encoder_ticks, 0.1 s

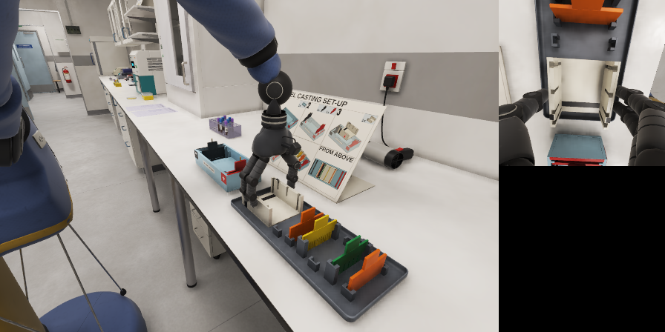R joints -17 132 4 116 -56 27 -40, 603 -554 64, 0 0 -100, -99 13 0, 113, tips 0 -69 177, 15 67 178, -15 67 178. Torso joints 553. Base. Camera 199 -951 397, 58 70 -42, 77 -64 -1
1859,3547,2095,3373,1411,2360,1598,113,0,-69,177,15,67,178,-15,67,178,553,0,0,2048

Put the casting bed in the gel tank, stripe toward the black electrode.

1860,3546,2094,3374,1411,2358,1598,95,0,-56,178,15,57,179,-15,57,179,553,0,0,2048
